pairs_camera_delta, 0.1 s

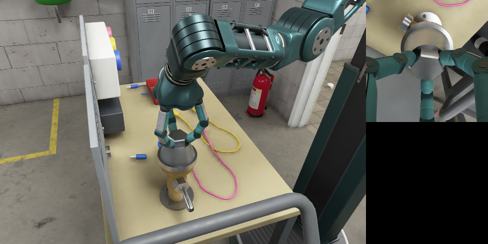R -12 29 586, -2 80 60, 41 55 -73, 34, tips 0 -25 151, 22 13 152, -22 13 152. Camera 583, 3 -80 -60

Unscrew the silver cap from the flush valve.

position x=+0 y=-1 z=+0 rotation rx=+0.4 ry=-22.7 rz=-16.5 grip=-15 thumb thumb_x=+0 thumb_y=+12 thumb_z=-5 index index_x=-18 index_y=-11 index_z=-9 middle middle_x=+18 middle_y=-11 middle_z=-9
